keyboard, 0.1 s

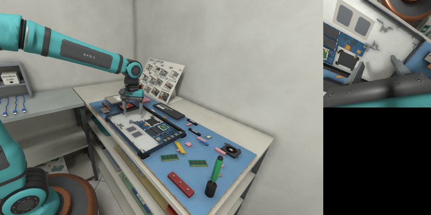R -134 363 695, 0 100 0, -99 0 12, 75. Camera 431, 2 43 90, 100 -5 0

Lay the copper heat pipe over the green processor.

> a24 w11 e7
